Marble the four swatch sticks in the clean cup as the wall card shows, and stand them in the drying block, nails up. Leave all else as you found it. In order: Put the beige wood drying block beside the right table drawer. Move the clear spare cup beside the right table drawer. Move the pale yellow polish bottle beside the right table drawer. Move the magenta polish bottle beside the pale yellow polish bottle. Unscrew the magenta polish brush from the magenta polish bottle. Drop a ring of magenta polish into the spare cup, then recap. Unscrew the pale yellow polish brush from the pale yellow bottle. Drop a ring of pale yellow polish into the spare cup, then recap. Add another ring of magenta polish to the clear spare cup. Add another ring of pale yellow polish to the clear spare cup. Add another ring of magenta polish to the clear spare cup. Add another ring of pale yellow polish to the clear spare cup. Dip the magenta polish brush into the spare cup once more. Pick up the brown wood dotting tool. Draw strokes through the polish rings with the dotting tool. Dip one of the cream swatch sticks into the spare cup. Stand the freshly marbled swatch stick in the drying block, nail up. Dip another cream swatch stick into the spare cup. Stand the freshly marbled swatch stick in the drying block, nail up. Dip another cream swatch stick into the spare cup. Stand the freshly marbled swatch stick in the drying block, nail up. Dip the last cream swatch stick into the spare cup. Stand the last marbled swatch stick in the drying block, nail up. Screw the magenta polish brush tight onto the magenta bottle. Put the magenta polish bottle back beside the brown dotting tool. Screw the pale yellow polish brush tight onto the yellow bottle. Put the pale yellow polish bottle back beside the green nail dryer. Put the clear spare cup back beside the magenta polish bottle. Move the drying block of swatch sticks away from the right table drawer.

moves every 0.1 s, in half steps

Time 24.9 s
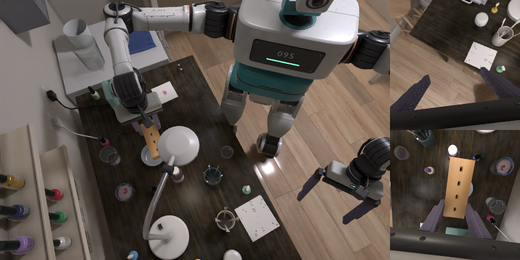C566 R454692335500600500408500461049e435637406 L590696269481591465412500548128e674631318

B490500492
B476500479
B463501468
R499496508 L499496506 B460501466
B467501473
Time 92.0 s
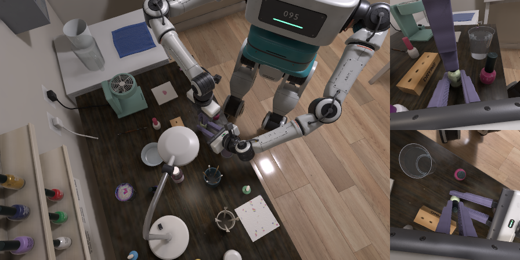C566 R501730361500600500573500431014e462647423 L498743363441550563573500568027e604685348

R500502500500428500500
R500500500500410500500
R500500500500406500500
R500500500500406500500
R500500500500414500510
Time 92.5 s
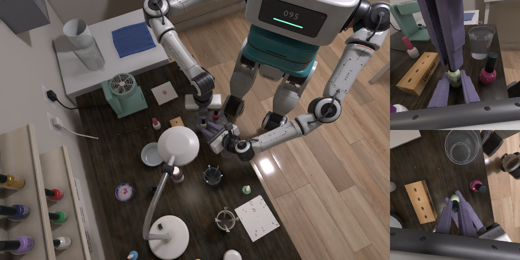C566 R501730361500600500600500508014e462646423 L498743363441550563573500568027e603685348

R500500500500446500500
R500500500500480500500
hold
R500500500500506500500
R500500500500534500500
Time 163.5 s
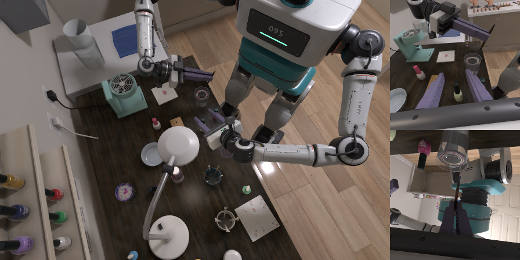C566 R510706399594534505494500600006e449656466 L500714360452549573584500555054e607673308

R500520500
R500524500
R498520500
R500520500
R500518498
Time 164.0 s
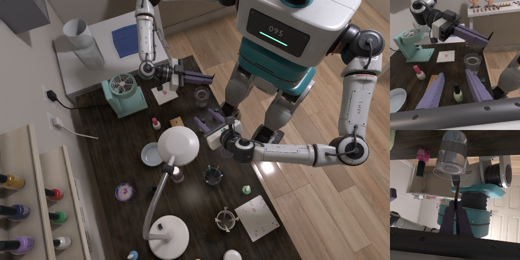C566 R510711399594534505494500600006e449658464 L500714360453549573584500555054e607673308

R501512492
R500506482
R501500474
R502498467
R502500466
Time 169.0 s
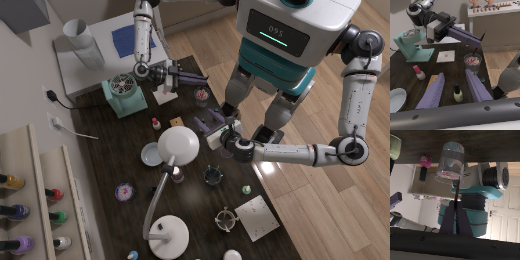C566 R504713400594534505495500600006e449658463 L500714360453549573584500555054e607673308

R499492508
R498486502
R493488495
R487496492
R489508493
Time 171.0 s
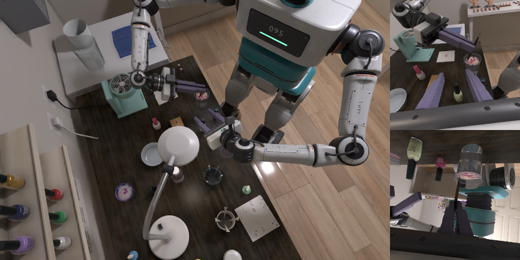C566 R503711388594534505494500600006e448658453 L500714360453549573584500555054e607673308

R500484500
R498466500500500502500
R487452496499500508500
R468450488496498517500
R432474475492496533500
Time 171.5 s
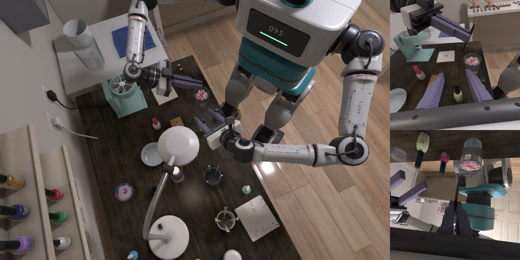C566 R497701386590543505494502600006e448654455 L500714360453549573584500554054e607673308

R396500461490494550500
R377512451490494560500
R368514449490492564500
R364514449490492562500e506452451
R362518449490490562500e508458451
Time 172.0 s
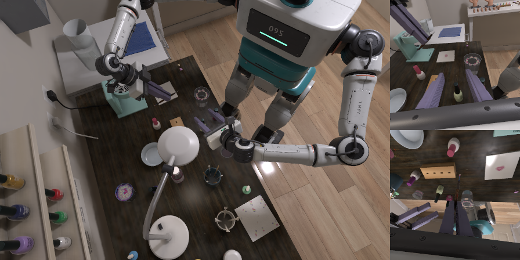C566 R463704373555584504485506599006e448643444 L500714360452549573584500555054e607673308

R365532451492490560500
R371552452493492557500
R385576456494494549500
R403592464495494543500
R418600470496494535500
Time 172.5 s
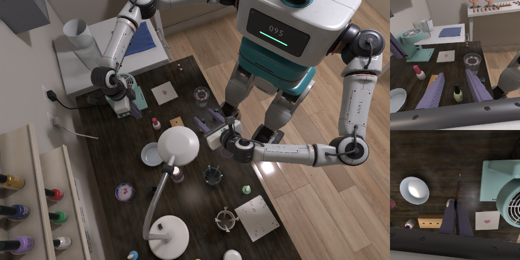C566 R433721362513599502476502597006e450642431 L500714360452549573584500555054e607673308

R432596476496494529500
R454588484497496521500
R472578489498498512500
R487566496
R498556498
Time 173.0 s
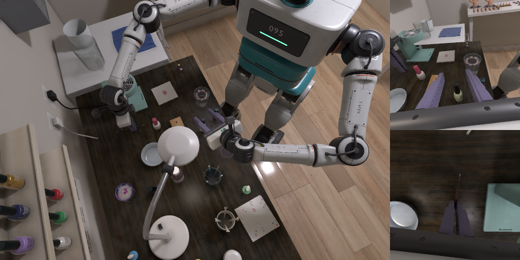C566 R424742358500600500474500597006e453652424 L500714360453549573584500555054e607673308

R500540500
R500526500500500500512
R500514500
hold
hold
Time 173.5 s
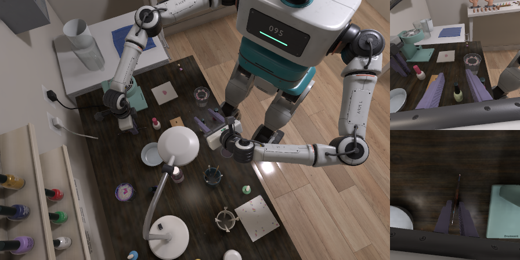C566 R424747358500600500474500597018e453655423 L500714360452549573584500555054e607673308

hold
hold
R500484500 L502494488498496496473
R500466500 L504486469497492492500
R500450500 L509476446494484487500
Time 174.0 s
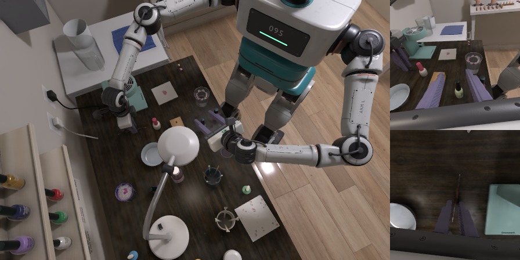C566 R424743358500600500474500597018e453653424 L500712357452552571582499557054e608671307

R502446500 L513470426491476481500
R500454500 L516464403489470475500
R500468500 L520466387488466473500
R500486502 L520476376489462475500
L522490374489460475500
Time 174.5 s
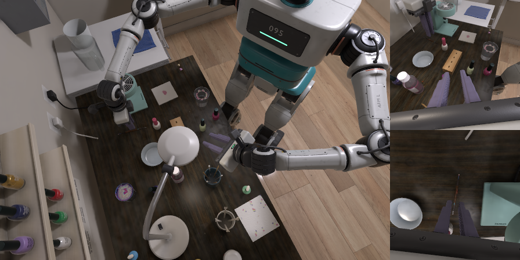C566 R424733358500600500474500597018e452648426 L506704326447570548558489581027e616655302

L522498372487460477500
L521504370487460479500
R500500500e500498500 L523504370487460479500e504462499
Re500492498 L525504370487458479500e498462500
L524502372488458483500
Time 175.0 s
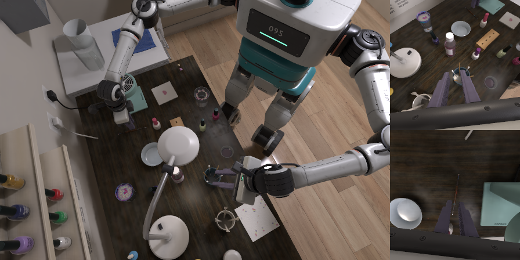C566 R424733358500600500474500597018e452648426 L512705291449584518520491597027e618645302

L524504374488460485500
L523504382486464488500
L519504397489468491500
L506516423491476495500
L494528452494486497500
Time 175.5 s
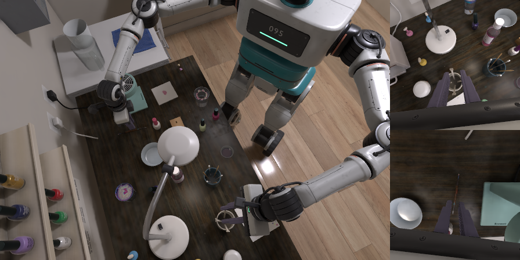C566 R424733358500600500474500597018e452647426 L517706265454589498493498600027e614642302

L489532479
L489524493
L494512499
hold
hold
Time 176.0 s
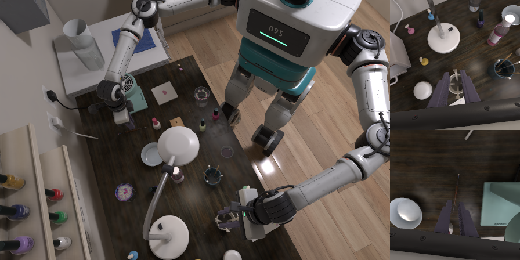C566 R424733358500600500474500597018e452647426 L515711262454589496490500600027e610645303

R514492498494496499508 L492512501500498500500
R530480496485492496500 L486526500
R552464493473486493500 L484532500
R575450490464480489500 L484532498
R595436488454474486500 L484528500
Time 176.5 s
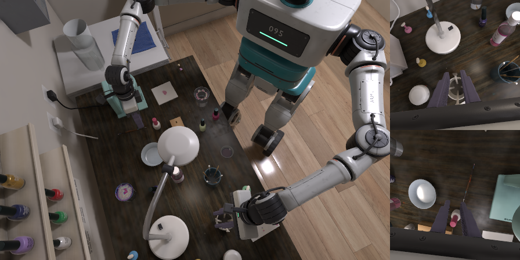C566 R435726357506598482465519592026e448645441 L511718262455589495490500599027e606648303

R607426486447470483500 L490522499
R613420487445470481500 L494510499
R616418489447470481500 L498504500500500500481
R616418491447468483500
R616418491445468483500
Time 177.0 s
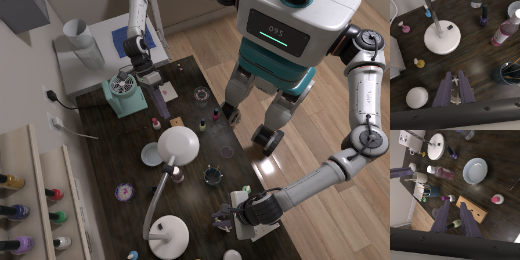C566 R468702354533573440448567554026e449647467 L510721262455589496490500599011e604650304

R608422492447470483500
R598426493452474484500
R582438495460478485500
R564452498470482488500 L500496500500500500497
R544466498479486493500 L500484500
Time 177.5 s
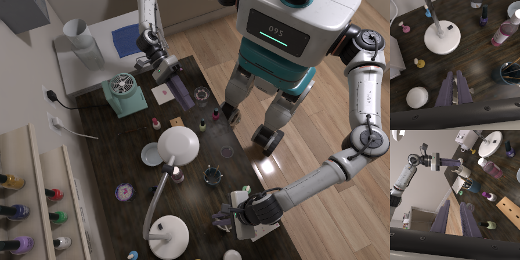C566 R490686353553543427450586515026e451651477 L510720262455589495490500599010e604650304

R528478500485492496500 L500464500
R512490500 L500436500
R504498499498498498500 L498414500
L498402502506496501500
R500500500 L499396506514488502500
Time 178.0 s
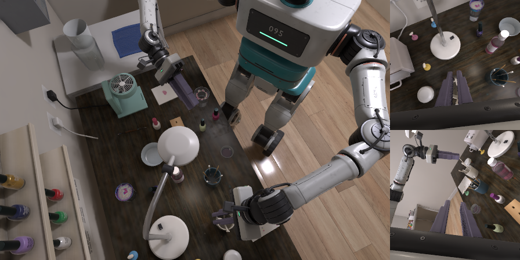C566 R493684353556539427451587509026e451652477 L510699262454589497487497599010e605642304

L498390516535470508500e493456507
L498388529556454513500e497462506
L500398546568446513500
L500416564574444511500
L504444592579446502500
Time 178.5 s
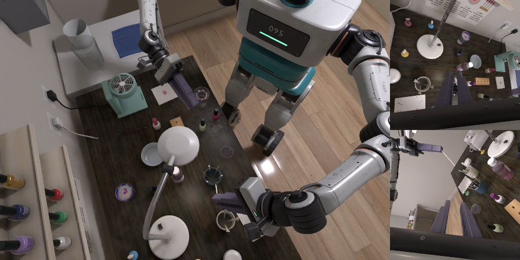C566 R493684353556539427452587509026e451652477 L509673275441578521450444567010e608633304

L509470616582452495500
L511486630584456493500
L510494636584456493500
L509506634586458491500e578534498
L510524624587460489500e569540501
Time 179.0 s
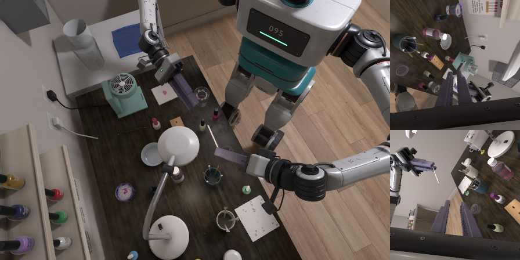C566 R493684353556539427452587509026e451652477 L512670307432557546434425495010e627639303

L509558598585466485500e547554502
L506590574581474484500
L502606546568482483500
L500604530555488485500
L492576529539492489500
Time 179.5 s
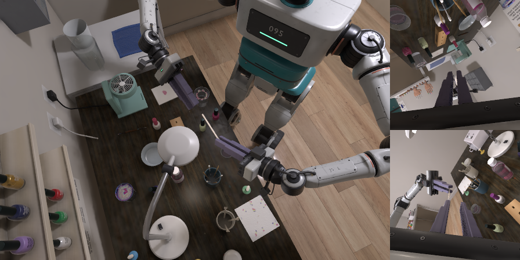C566 R493684353556539427451587509026e451652477 L513695325426530560433463436010e634657303

L482542533525496493500
L482512529512498496500
L485498522
L492496513
hold
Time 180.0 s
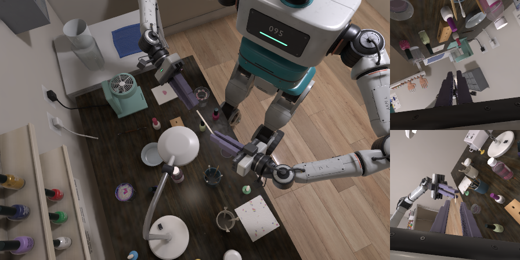C566 R493684353556539427451587509026e451652477 L509697331426526562433470432010e631661304

hold
hold
L495496505
L490492513
L484488520
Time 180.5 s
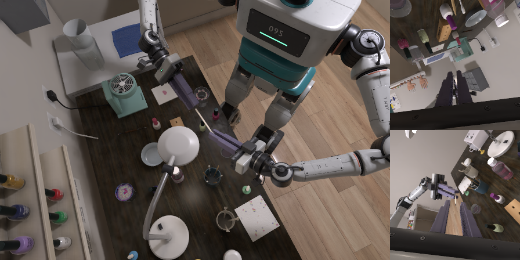C566 R493684353556539427452587509026e451652477 L507696333426527562433470432010e630661304

L483488522
L486490518
L492494513
L495496507
L498498502
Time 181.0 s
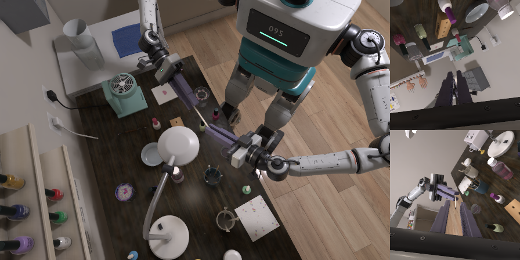C566 R493684353556539427452587509026e451652477 L505694337426527561433470432010e628660303

hold
R500500500500500500474
hold
hold
hold
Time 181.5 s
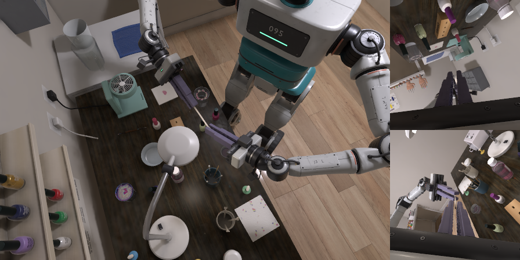C566 R493684353556539427452587509008e451652477 L505694337426527562433470432010e628660303

hold
hold
hold
hold
L500500500500500500517
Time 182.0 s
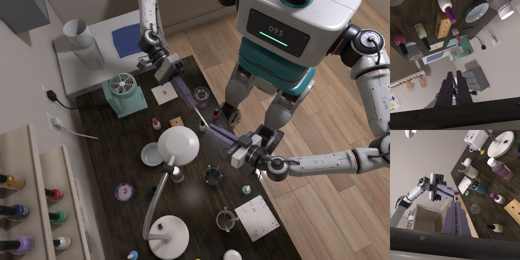C566 R493684353556539427451587509001e451652477 L505694337426527562433470432010e628660303

hold
hold
hold
hold
hold
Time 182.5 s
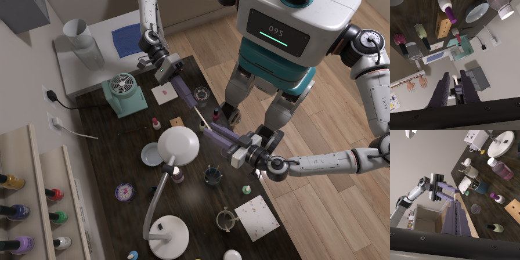C566 R493684353556539427451587509001e451652477 L505694337426527562433470432027e628660303

R495498507 L503502496
R486492518 L509506491
R477488539504496501500 L512510484
R470488562509490507500 L517512478
R473504588522474517500 L517512476
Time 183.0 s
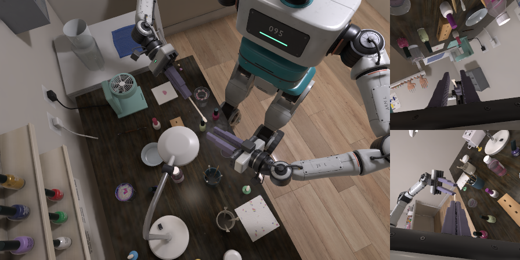C566 R487682364558545432448585511001e454650483 L508696333426527562433470432027e629660303

R485534619542452529500 L514508482
R489550633553442535500e486484472 L507506491
R485550631555442537500e483482460 Le500500500
R486550607544454531500
R489556568529470520500 L500500500
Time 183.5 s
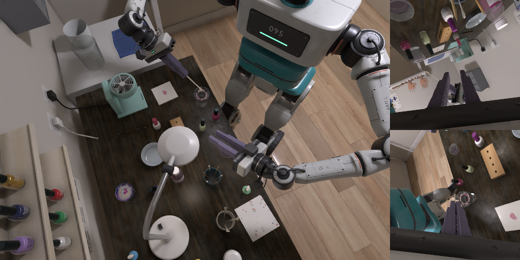C566 R484694394559580486421560511001e452647479 L509697331426526562433470432027e631661304

R494552535515482510500
R500540512
R500526502502498502500
hold
R500502500
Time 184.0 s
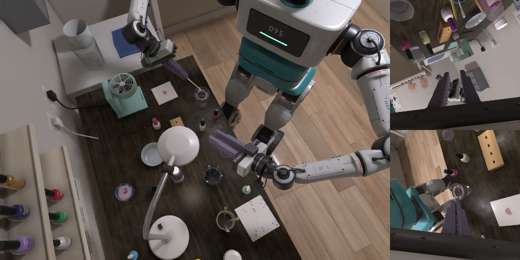C566 R483702397557582493419557509001e451648477 L509697331426527562433470432027e631661304

hold
hold
R500512500 L493506509498500496493
R500526500 L485514522493502491500
R500530500 L473524542488504483500
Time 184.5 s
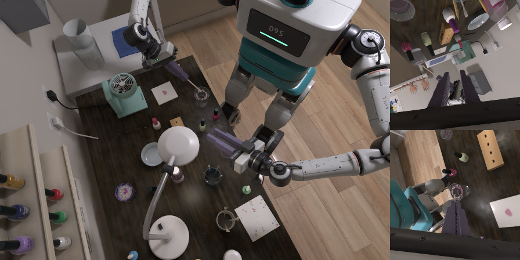C566 R484705397557582493419557509001e451649477 L508698333427530562431471433027e629660303

R500526500 L461532557483504478500
R500524500 L445534570475500477500
R500522500 L431526575471496480500
R502522500 L427498578474494489500
R504522499 L429470578484492502500
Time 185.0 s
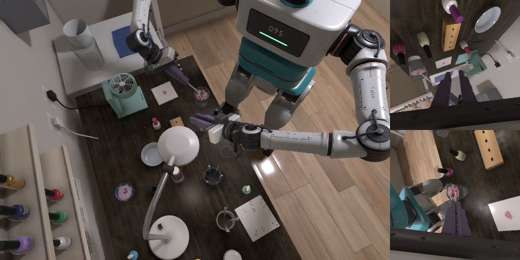C566 R484711397557582493419557510001e451650476 L492704352434554552427469439020e606642303

R504518499 L435444577494494515500
R504516499 L443430574503496520500
L450426569505498522500
R500500500 L456434562505498522500
R500484500 L464446551506498517500
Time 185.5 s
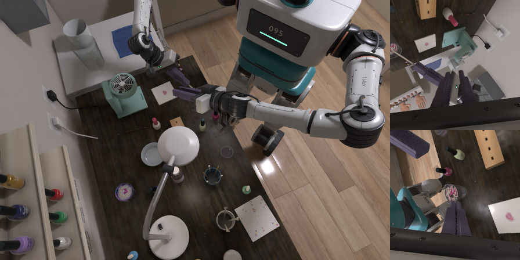C566 R484714397557582493419557509001e451651476 L476686373423541549436457436020e592632309

R500466500 L473458540506498513500
R500444500 L481468527503500510500
R498430498498502498500 L488480518501500506500
R484430488484510488500 L493492507
R464438474469520478500 L498498502
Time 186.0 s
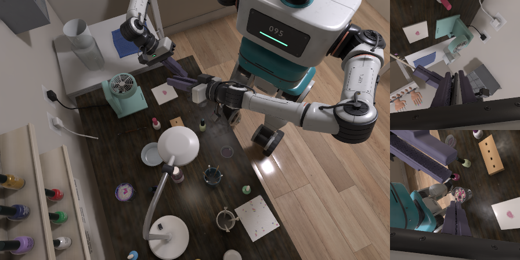C566 R482698395561578483422562509001e452649479 L472680378421535549439455435020e588630312

R443454461449530464500
R425466453434538456500
R420474456434540458500
R427478463443536465500
R446484473458526475500
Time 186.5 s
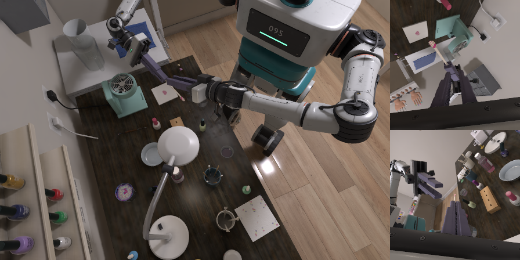C566 R463690384566531432449585489001e458650491 L472680378421535549439455435020e588630311

R465488482474518485500
R485494492487508494500
hold
hold
R502498500500500500500
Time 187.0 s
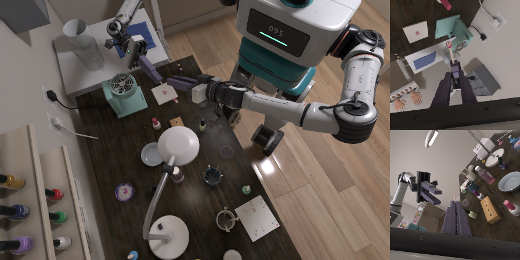C566 R460689383564522426452587484001e458651491 L472680378421535549439455435020e588630311

hold
hold
hold
hold
hold
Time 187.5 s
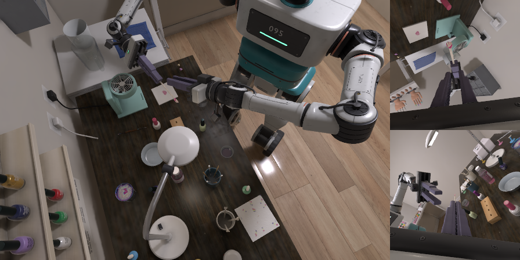C566 R460688383564521426452587484001e458650492 L472680378421535549439455435020e588630311

hold
hold
hold
hold
hold
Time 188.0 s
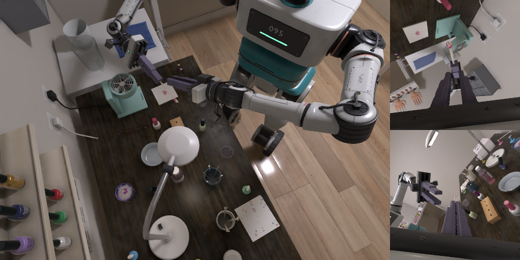C566 R460688383564522426452586484001e458650492 L472680378421535549439455435020e588630311

L496510499
L490520497
L485530496
L481534492
L481536492
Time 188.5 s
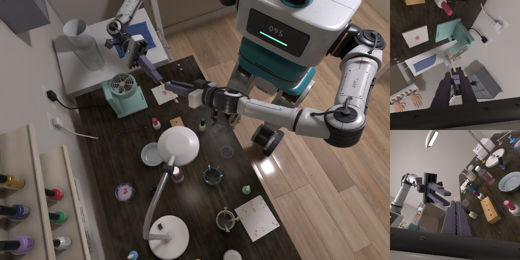C566 R460688383564522426452586484001e458650492 L468687377421535550439455435020e586637311

L483534494
L487526496
L489516495
L496508497
hold
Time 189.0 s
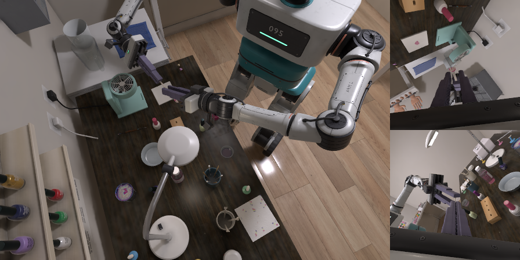C566 R460688383564522426452587484001e458650492 L466692376421535550439455435020e583644312

L500500500
hold
L500500500500500500480
hold
hold
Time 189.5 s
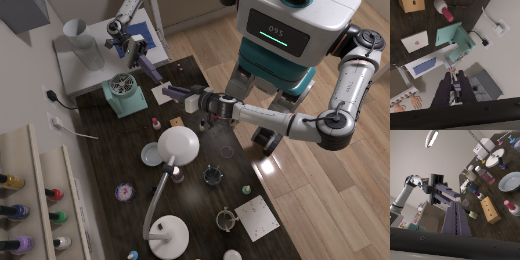C566 R460688383564522426452587484001e458650492 L466692376421535550439455435020e583644312

hold
hold
hold
hold
hold
